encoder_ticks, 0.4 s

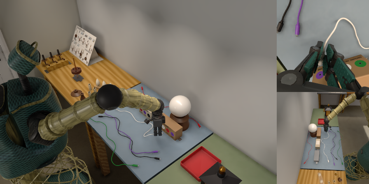R joints 136 30 19 105 -52 -47 57, 732 -296 90, 1 0 -100, 38 92 0, 11. Torso joints 582. Camera 212 -1362 1335, 28 74 -61, 92 -39 -6
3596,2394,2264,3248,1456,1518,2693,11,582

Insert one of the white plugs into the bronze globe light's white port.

3572,2410,2305,3255,1410,1504,2535,6,581
